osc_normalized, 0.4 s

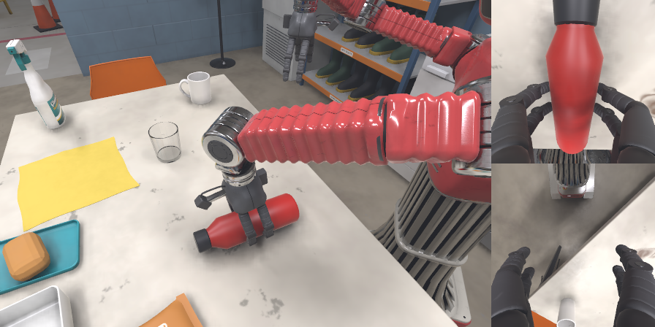R 544 2 195, -1 0 -100, 0 100 0, 126, tips 18 -74 147, 18 74 147, -18 74 147, -18 -74 147. L 527 455 37, -10 -9 -99, 70 -71 0, 62, tips 18 40 147, 18 -38 147, -18 -39 146, -18 39 146. Camera 402 799 532, 27 -70 -67, -94 -35 -1

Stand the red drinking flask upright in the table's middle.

[0.000, 0.000, 0.000, 0.000, 0.000, 0.000, -1.00, 0.000, 0.000, 0.000, 0.000, 0.000, 0.000, 0.000, 0.000, 0.000, 0.000, 0.000, 0.000, -0.003, -0.001, -0.015, 0.000, 0.000, 0.000, 0.33, 0.000, -0.187, -0.077, 0.000, 0.246, -0.133, 0.000, 0.245, -0.134, 0.000, -0.242, -0.138]
